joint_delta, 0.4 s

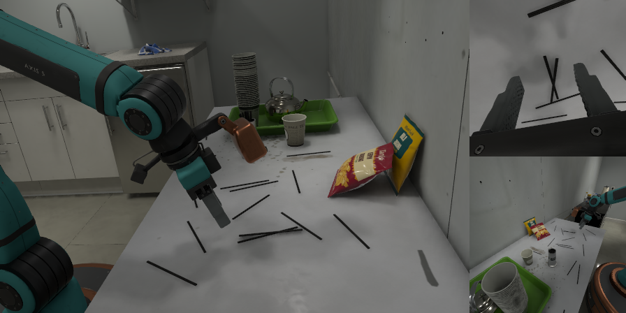R joints -7 -15 130 15 49 -42, 525 104 76, 26 23 -94, -66 75 0, 56. Camera 857 -414 431, -44 81 -38, 89 44 -11

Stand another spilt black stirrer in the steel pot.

R532510568725358279454
